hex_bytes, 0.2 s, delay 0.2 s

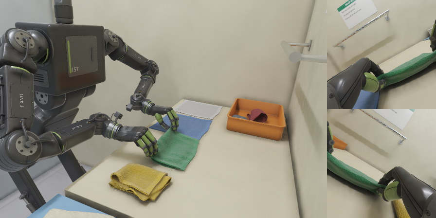R -17 432 749, 65 75 -11, 70 -65 -29, 1, tips 16 40 124, 21 57 126, 4 55 125, -12 48 121, -27 52 109. L 61 428 933, 52 74 -42, -70 65 29, 1, tips 16 -39 123, 20 -56 125, 4 -55 125, -12 -50 120, -27 -51 109. Base. Camera 1293, 2 34 94, 100 -5 0

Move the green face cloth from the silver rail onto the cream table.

7FE7898057EC8037FDFFF80080080080080080080080080080080080080080080080287A80580F813801FFF800800800800800800800800800800800800800800800800800800
